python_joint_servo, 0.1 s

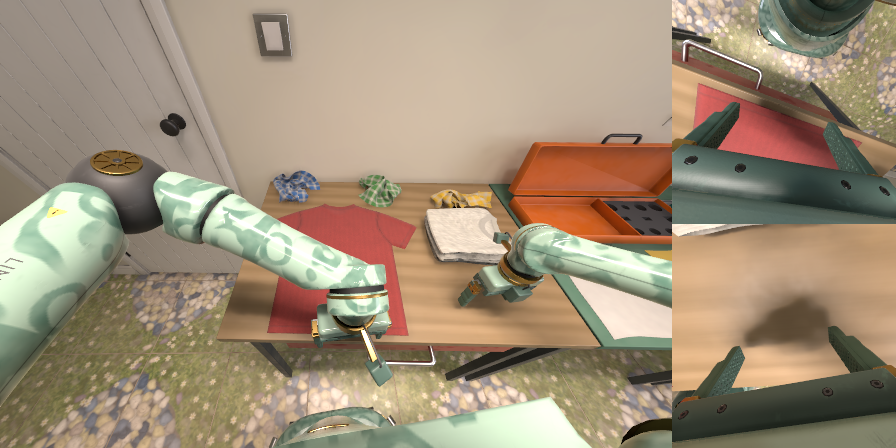R joints 14 80 -34 119 92 -85 61, 336 -408 815, 0 0 -100, 0 -100 0, 106. L joints 98 -3 -112 113 -123 83 -86, 281 -55 869, 0 0 -100, 0 100 0, 106. Torso joints 313. Base. Head -8 48. Camera 154 -11 1348, 66 -9 -74, -14 -99 0
right.servo_j([0.248, 1.393, -0.589, 2.074, 1.599, -1.489, 1.067])
right.gripper.move(0.106)
left.servo_j([1.712, -0.061, -1.956, 1.966, -2.139, 1.442, -1.501])
left.gripper.move(0.106)
torso.move(0.313)
base.move(0.000, 0.000, 0.000)
head.move(-0.139, 0.837)

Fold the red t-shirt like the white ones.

right.servo_j([0.351, 1.325, -0.585, 2.047, 1.672, -1.637, 1.134])
right.gripper.move(0.098)
left.servo_j([1.708, -0.097, -1.949, 1.911, -2.119, 1.442, -1.532])
left.gripper.move(0.098)
